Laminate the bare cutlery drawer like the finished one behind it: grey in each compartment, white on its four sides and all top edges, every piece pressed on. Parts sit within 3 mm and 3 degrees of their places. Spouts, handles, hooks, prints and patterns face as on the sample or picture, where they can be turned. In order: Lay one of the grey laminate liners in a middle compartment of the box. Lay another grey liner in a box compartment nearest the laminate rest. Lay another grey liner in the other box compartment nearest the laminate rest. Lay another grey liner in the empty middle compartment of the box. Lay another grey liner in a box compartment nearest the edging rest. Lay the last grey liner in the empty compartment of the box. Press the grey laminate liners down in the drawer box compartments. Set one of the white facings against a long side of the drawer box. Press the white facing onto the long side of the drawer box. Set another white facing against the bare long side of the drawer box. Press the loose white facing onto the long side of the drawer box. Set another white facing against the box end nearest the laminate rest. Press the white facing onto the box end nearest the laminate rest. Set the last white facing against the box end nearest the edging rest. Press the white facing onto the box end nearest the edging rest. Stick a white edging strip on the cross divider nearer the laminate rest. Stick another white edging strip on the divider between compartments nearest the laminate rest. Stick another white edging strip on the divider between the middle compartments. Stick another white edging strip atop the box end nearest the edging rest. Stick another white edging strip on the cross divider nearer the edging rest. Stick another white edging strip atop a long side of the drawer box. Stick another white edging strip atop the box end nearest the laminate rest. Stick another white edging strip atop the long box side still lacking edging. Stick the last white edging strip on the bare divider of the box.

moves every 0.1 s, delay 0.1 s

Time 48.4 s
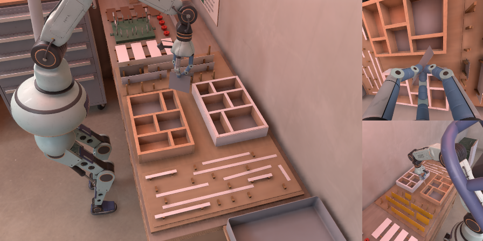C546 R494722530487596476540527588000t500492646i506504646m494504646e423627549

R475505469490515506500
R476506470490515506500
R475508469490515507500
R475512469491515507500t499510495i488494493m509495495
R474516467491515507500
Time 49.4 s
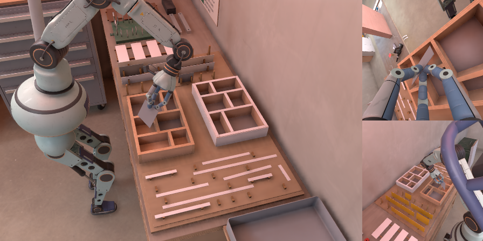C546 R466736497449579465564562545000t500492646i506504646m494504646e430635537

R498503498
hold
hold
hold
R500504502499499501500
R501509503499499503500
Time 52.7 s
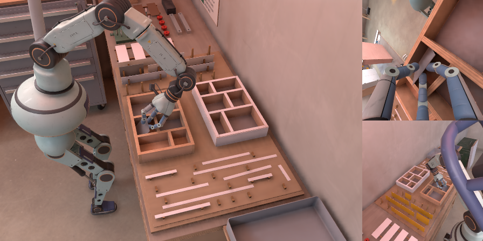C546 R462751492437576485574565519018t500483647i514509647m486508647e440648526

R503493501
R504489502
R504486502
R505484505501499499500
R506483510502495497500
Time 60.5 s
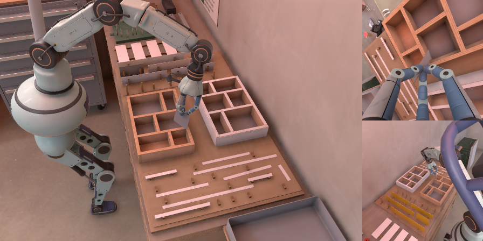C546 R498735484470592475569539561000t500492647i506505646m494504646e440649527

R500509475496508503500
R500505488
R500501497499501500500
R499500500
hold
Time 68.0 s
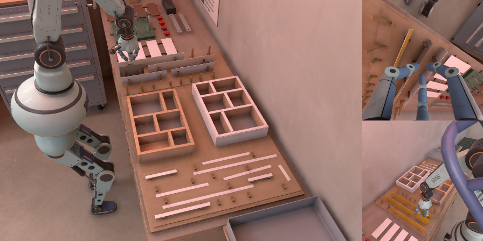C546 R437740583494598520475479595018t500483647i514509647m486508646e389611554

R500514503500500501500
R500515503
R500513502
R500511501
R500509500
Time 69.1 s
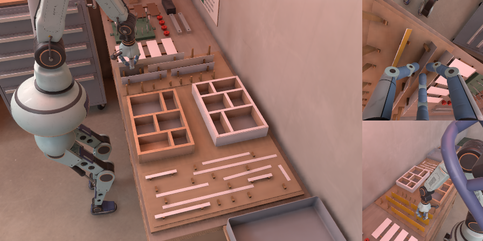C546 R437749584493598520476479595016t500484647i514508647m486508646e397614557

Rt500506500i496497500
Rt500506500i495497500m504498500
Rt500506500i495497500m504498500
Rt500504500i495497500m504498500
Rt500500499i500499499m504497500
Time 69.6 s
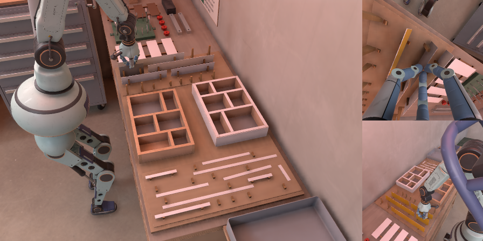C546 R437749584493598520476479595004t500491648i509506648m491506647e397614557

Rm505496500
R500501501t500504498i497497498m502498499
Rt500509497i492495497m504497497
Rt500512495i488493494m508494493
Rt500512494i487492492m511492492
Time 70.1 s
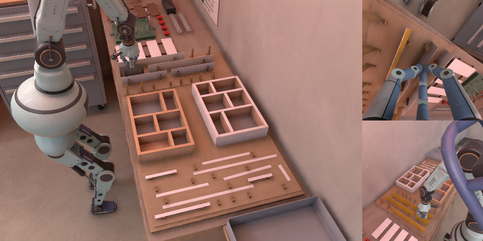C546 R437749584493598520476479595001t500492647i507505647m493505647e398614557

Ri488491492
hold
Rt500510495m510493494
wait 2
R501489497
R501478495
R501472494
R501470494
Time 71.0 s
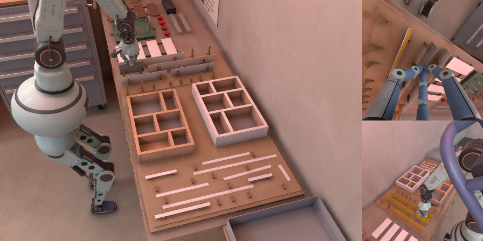C546 R437744583494598520476479595000t500493647i506505647m494505647e393612555

R503467491
R505466487499501500500
R508469476495502499500
R512473464491503499500
R516482455489504498500
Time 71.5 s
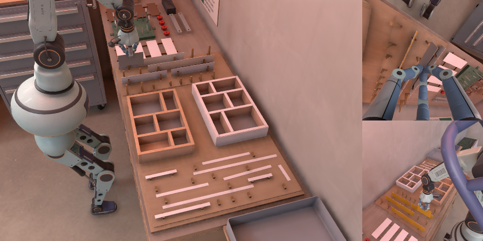C546 R439727576495598517477482596000t500493647i506505647m494505647e379608550

R518491450488505498500
R519497448487505498500
R519499448487505498500
R518500448486505498500
R518501448486505498500
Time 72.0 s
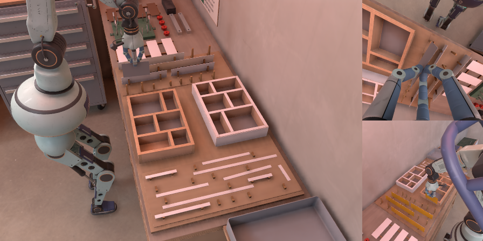C546 R448721549498600497485503599000t500493647i506505647m494505647e379608550

R519502448486505498500
R519503448486506498500t499511494m509492494
R519504448485506498500
R519506448485505499500
R520508448485505499500
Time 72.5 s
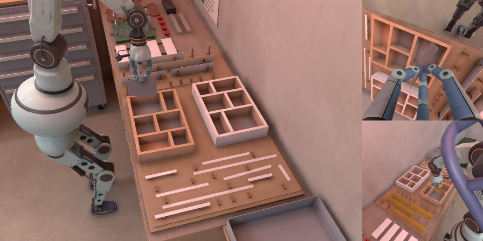C546 R458722517499595470497530595000t500493647i506505647m494505647e392611547

R519511449486505499500t499511494i488492492m508493494
R518515450486505500500t499511494
R518518451487505500500t499511494
R518522453488504500500t499511494i488491492
R517525456490503500500t499511495m508493495
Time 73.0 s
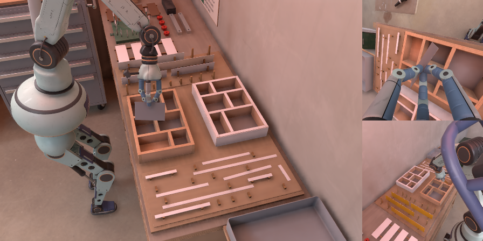C546 R468729489495586449505551586000t500493647i506505647m493505646e410619540

R513523466492502500500t499511495
R508517478494502499500t499511495
R504509490t499511494
Rt498511494
R500501500t498511494
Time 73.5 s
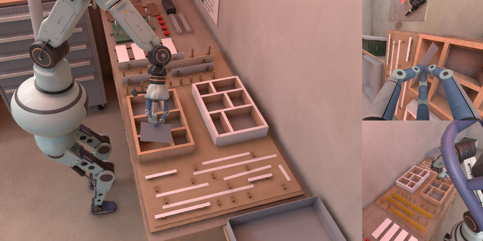C546 R472737476492580441508560580000t500493647i505505647m493505647e419625536

Rt498511494
Rt498511494
Rt498511494m508493495
Rt498511494
Rt498511494
R500501500t498511494
R499506501498499501500t498511494
R499511502497498501500t498511494
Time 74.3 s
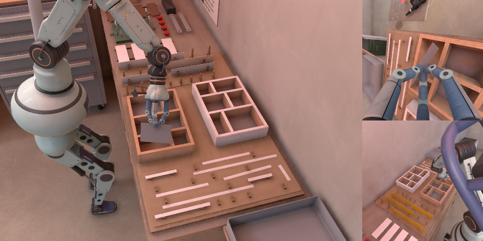C546 R472737476493580440508560579000t500493647i505505647m493506647e419625536

R498511499498495501500t498511494
R497508495499491500500t498511494
R495504492500487500500t498511494m508494495
R494503491500484500500t498511494
R494504491500483500500t498511494
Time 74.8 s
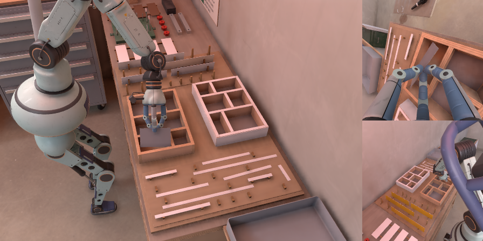C546 R470742473504578438492562578000t500493647i505505647m493506647e418625535

R495508491500484500500t500510495i489491493m510492493
R497516494500490500500
R500522496
R501520498
R500514499
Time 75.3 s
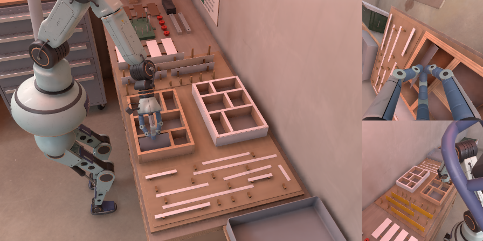C546 R469749470513578439480562576000t500493647i506505647m493506647e419626532

R500507500
hold
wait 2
Rt500505498i494496497m505496497
Rt500501500i499500500m501500500
Rt500498500i502501500m498501500
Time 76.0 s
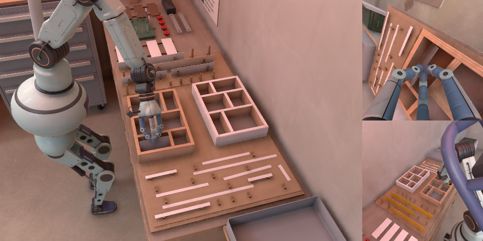C546 R469752470513578439480562576000t500493647i506505647m493506647e422628531

Rt500496500i504502500m496502500
Rt500490499i509504499m492503499
Rt500490498i509503499m494502499
Rt500494499i506501500m496501500
Ri502500500
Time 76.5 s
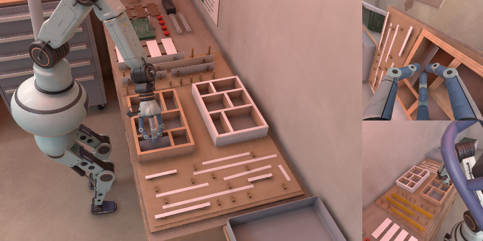C546 R469752470513578439480562576015t500484647i513509646m487509646e422628531

Rt500501500
Rt500501500
R499497501
R499493502
R499489504500500499500
R499487504
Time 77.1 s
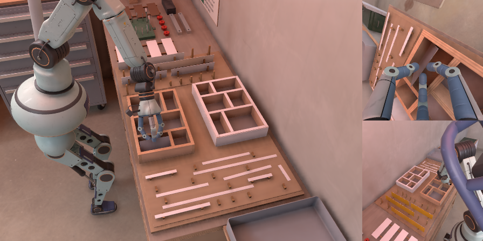C546 R469750471513578439480562576018t500483646i515509647m486509647e421627531

R499484504501504500500
R500483505502509500500
R501486509504516499500
R501494514506524500500
R501499517508529500500
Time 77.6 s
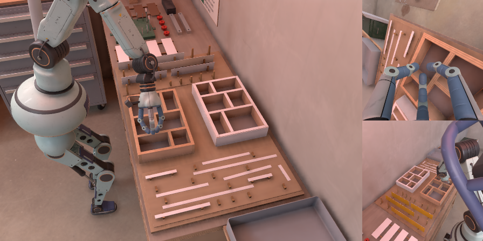C546 R469742475504581441496559580018t500483646i515509647m486509647e417624535

R501501518509531499500
R501500517509531498500
R500500517508531497500
R500500517508532496500
R500500517507532495500
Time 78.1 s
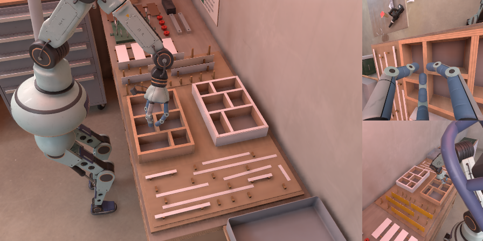C546 R469742484480588457539548579018t500483646i515509647m486509647e422628534

R500499516506531494500
R499500515506531494500
R498500515505531493500
R499500515504531492500
R499500516503531492500
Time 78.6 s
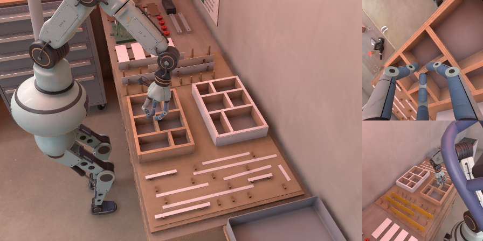C546 R468742493472594482582533546018t500483646i515509647m486509647e423629532

R498500516502531492500
R498500516501531492500
R498500516501531492500
R498501516500531491500
R497501517500531491500
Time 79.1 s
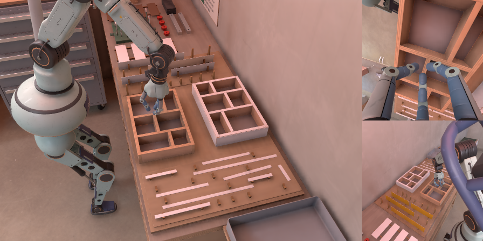C546 R468742503481598498598518492018t500483646i515509647m486509647e419626532

R497501518499531492500
R498502519498530492500
R498503517498526493500
R498502513499520495500
R499501508499512497500
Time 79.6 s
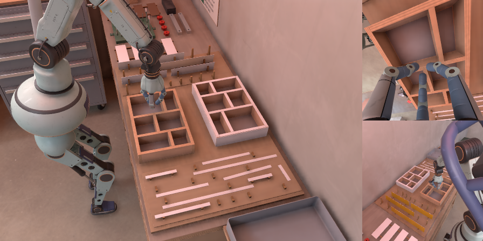C546 R467744512497600501580503440018t500483646i515509647m486509647e412620537

R500500504
R500500501500501500500
hold
hold
hold
Rt500494500i505502500m494503500
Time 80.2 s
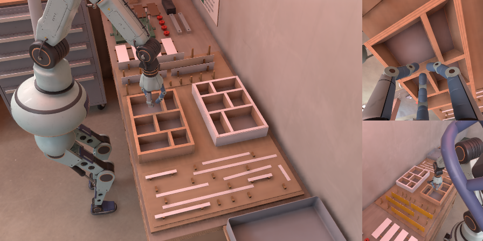C546 R467744514499600500573501432018t500483646i515509647m486509647e411620538

Rt500482500i515508500m484509500
Rt500473500i525514500m475514500
Rt500467500i532518500m468518500
Rt500462500i534520500m466519500
Rt500460499i535520499m465520499
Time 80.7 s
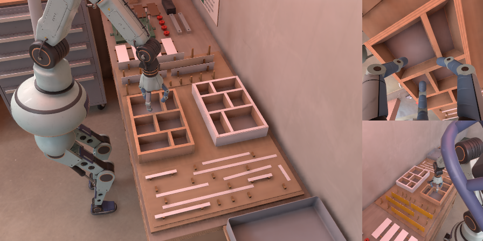C546 R467744514499600500573501432080t500451647i541524647m459524647e411620538

Rt500476500i524514499
Rt500487500
Rt500496499
Rt500497499
Rt500499499
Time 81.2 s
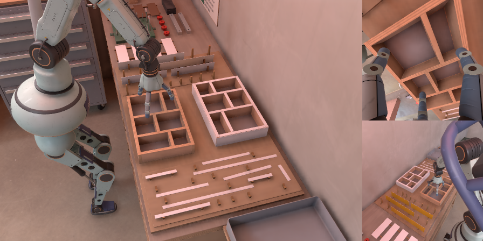C546 R467744514499600500573501432142t500419647i571541647m429541646e411620538

R500502500t500505500i495497500m505497500
R500511500t500506500
R501521501i497499500m503499500
R501528501t500504501i496498502m505497502
R501531500t500500501i499500500m501500500
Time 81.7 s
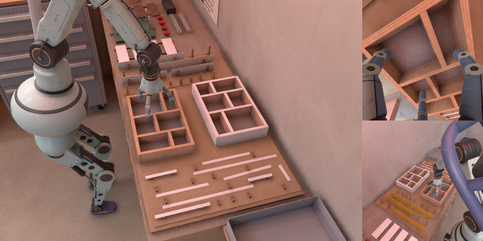C546 R467750515499600500573501432137t500424646i566538647m434538647e414622537

R501528500t500502501i495497501m505497501
R500523500t500505502i491495502m509495502
R500516500t500500499i502501499m498501499
R500512500
R500510500
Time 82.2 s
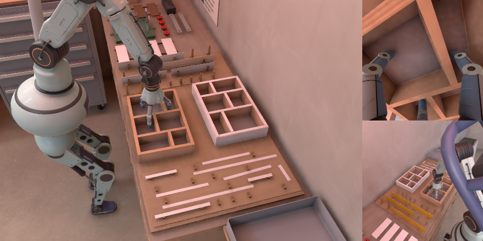C546 R467762515499600500573501432127t500427648i561536648m439535648e422628534

R500510501m496502499
R500510501t500499500i502501499
Ri502501500
R499506500
R499503500
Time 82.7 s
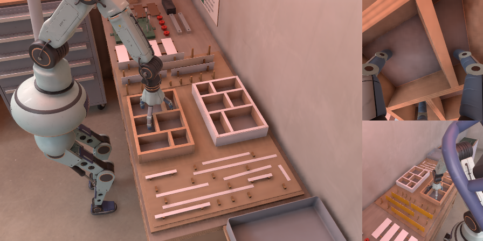C546 R467763515499600500573501432137t500424646i567539646m434538646e423629534

hold
Ri499499500
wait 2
R499492501t500512500i489494500m511494500
R499481501i488493500
R500471500i490494500m510494500
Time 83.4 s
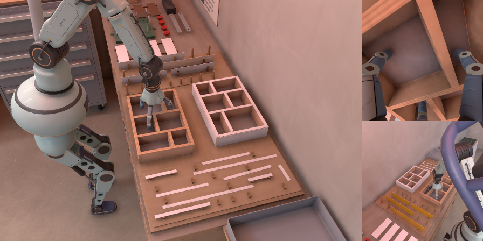C546 R467761515499600500573501432126t500430647i562536646m439536647e420627535

R500468499t500504500
R502468497500502500500t500496501i495497501m504497501
R504470493500505500500t500497500i499500500m501500500
R507480484500510500500t500501500
R511490475500515500500t500501500i499500500m501499500
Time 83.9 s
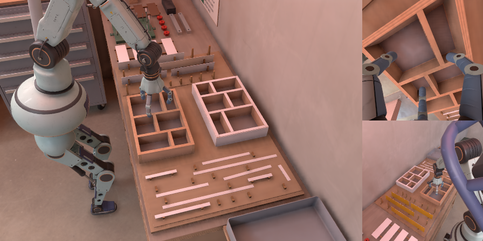C546 R468746513500600500571500430111t500433647i553531647m446531647e412621537

R514497471501517501500t500503500i501500500m499500500
R514500471500518500500
R514501471500518500500
R513500471500518500500
R514500471499518500500
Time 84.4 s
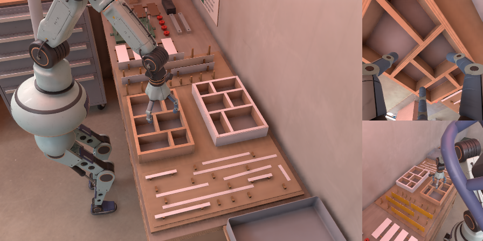C546 R475743497499600501543501410110t500436647i554531646m446531647e418626529

R514500471499518500500
R514501472500518500500
R513504472500517499500
R510514479499513499500
R506523486499509500500
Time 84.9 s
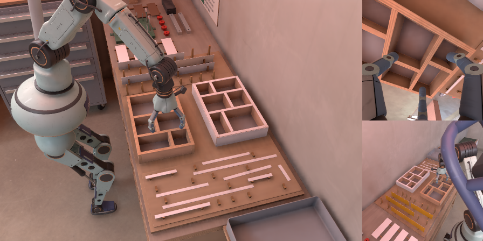C546 R482745482499600501511501401110t500436647i555531646m445531647e424633520

R503529493500505500500
R501531498
R500528500
R500522501
R500516500
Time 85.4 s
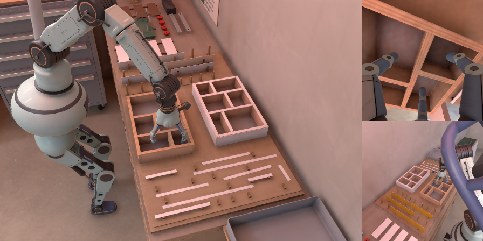C546 R483759479499600501505501400110t500436647i555531646m445531647e430641516

R500512500
R500510500
R500510501
R500511500
R499510500m501500501
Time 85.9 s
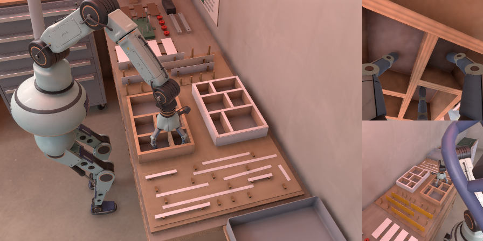C546 R484763479499600500505500400111t500437647i554531646m445531646e431642516

R499507500t500501500
R499504500i500501501
hold
R500504500i500501501
hold
hold
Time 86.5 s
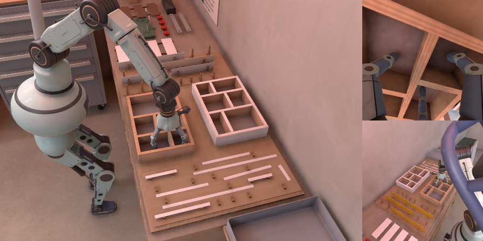C546 R483763479499600500505500400110t500437647i555531647m445531646e431642516

R500506500
R500508500
R500509500
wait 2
R500498500t500512500i490494500m511494500
R500487500
R500475501i490494500m510494500
R500468505t500505500i490494500m511494500
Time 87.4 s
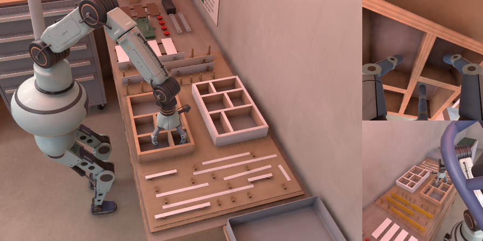C546 R483758479499600500505500400089t500448647i546526647m455526646e429639517

R502469516501499500500t500503500i490494500m511494500
R503475528501498500500t500504500i490494500m510494500
R504482538502498501500t500509500i490494500m510494500
R505487544503498501500t500512500i489494500m510494500
R505491547503498500500t500512500i489494500m510494500
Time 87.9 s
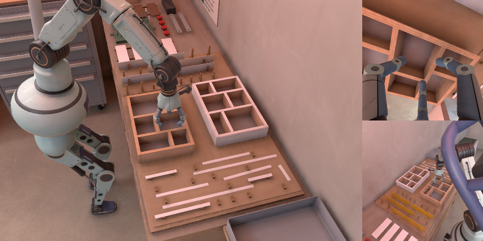C546 R485746493499600502508502400064t500455647i533519647m468519647e425632524

R505493549503498500500t500512500i489494500m510494500
R505495550503498501500t500512500i489494500m510494500
R505496550503497501500t500512500i489494500m510494500
R506497550503497500500t500512500i495497500m505497500
R505498550503498500500t500511500i496497500m505497500
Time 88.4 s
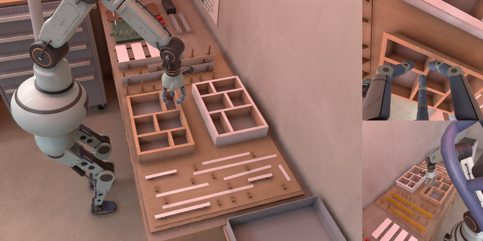C546 R488743519498600507512507401029t500474647i518510647m482510647e423628535

R505499550503498500500t500503499i494497498m505497498
R505500550503498500500t500503500i498499500m502499500
R506501550503498501500t500503499i496498498m504498498
R506501549503497501500t500502500i501501500m499501500
R505501550504497500500
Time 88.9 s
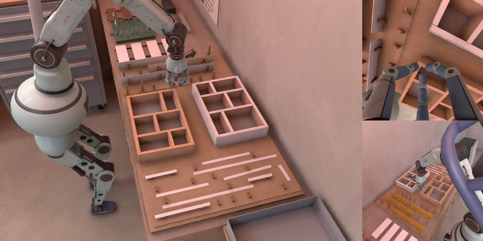C546 R492742549497599511517512402015t500483646i513507646m487507645e424629547

R505501550504497500500i502501501m498501501
R505502550503498501500
R505503550503498501500
R505503549503498500500
R506503549503498500500
